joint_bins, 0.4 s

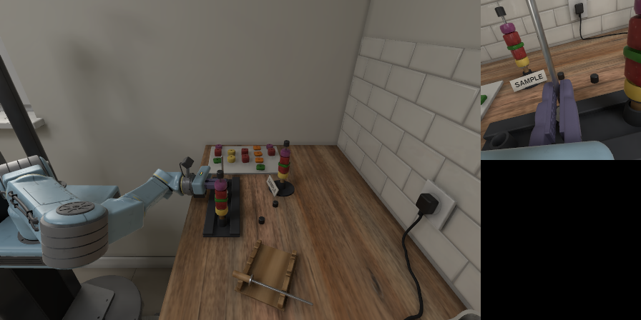R joints 44 80 73 132 32 -120 149, 616 23 81, 98 -14 11, -14 -99 0, 5. Torso joints 499. Camera 669 -560 503, 0 87 -50, 100 0 1

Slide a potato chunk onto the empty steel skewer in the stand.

128 128 128 129 128 127 128 71 128
